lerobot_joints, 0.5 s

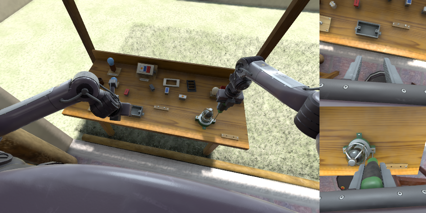R joints 73 21 -97 43 -70 -1 -72, 600 -228 175, 0 0 -100, 8 -100 0, 29. L joints 26 61 -42 126 -77 -49 -42, 421 239 274, 42 4 -91, 10 -99 0, 44. Torso joints 926. Base. Head 11 57. Camera 124 15 843, 53 11 -84, 20 -98 0
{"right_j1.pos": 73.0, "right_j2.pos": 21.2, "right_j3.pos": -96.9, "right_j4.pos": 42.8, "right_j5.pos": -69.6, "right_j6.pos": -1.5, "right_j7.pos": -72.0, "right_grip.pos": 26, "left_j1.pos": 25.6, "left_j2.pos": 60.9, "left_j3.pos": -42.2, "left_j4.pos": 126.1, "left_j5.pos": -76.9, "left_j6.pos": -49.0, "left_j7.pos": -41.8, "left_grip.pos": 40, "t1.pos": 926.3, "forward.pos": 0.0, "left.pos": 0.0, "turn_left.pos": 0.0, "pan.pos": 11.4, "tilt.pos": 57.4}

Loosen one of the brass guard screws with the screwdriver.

{"right_j1.pos": 78.2, "right_j2.pos": 20.6, "right_j3.pos": -111.5, "right_j4.pos": 46.9, "right_j5.pos": -63.2, "right_j6.pos": 8.5, "right_j7.pos": -122.5, "right_grip.pos": 0, "left_j1.pos": 25.7, "left_j2.pos": 60.8, "left_j3.pos": -42.2, "left_j4.pos": 126.1, "left_j5.pos": -77.1, "left_j6.pos": -49.0, "left_j7.pos": -41.7, "left_grip.pos": 40, "t1.pos": 926.2, "forward.pos": 0.0, "left.pos": 0.0, "turn_left.pos": 0.0, "pan.pos": 11.4, "tilt.pos": 57.4}
